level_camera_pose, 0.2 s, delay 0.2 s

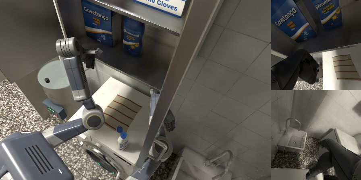R 256 897 466, 1 100 8, 62 6 -78, 96, tips 15 -12 123, 21 106 124, 4 106 125, -13 107 122, -28 104 102. L -168 613 602, 9 100 -2, -10 -1 -100, 0, tips 22 -45 82, 17 -49 125, 6 -44 75, -10 -40 68, -23 -38 61. Camera 1187, 6 79 61, 100 -8 0
R564724367501600508562506422096t500500500i500500500m500500500r500500500l500500500 L458653401509600498490499400000t500500500i500500500m500500500r500500500l500500500

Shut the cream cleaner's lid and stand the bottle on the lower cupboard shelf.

R562727364501599516569511428096 L456658400512599500479503402000t499500499i500502500r500500499l500500499
